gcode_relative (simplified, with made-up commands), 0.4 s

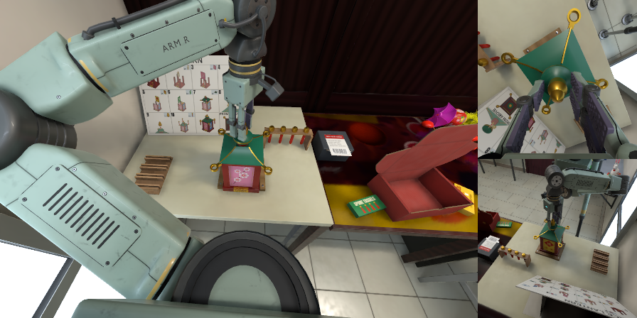R 588 18 241, 0 0 -100, -87 49 0, 38. Base. Camera 232 5 547, 63 4 -78, 7 -100 0

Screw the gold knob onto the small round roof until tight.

G91 G1 X0.0 Y-0.1 Z0.5 A0.1 B0.1 C46.0 S10.3
